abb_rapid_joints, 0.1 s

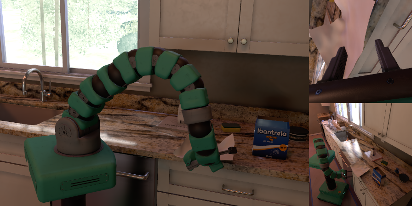R joints 52 18 -6 28 85 24 71, 538 -173 58, 63 65 -43, 18 -66 -73, 50. Torso joints 421. Camera -260 -1191 619, 44 86 -26, 89 -45 3
MoveAbsJ [52.3,17.7,-5.6,27.6,85.3,24.0,71.1], vmax, fine, tool0;
g_MoveTo 50.1;
Set_torso [421.1];

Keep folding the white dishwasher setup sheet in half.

MoveAbsJ [52.9,18.7,-5.1,27.4,84.6,24.7,74.6], vmax, fine, tool0;
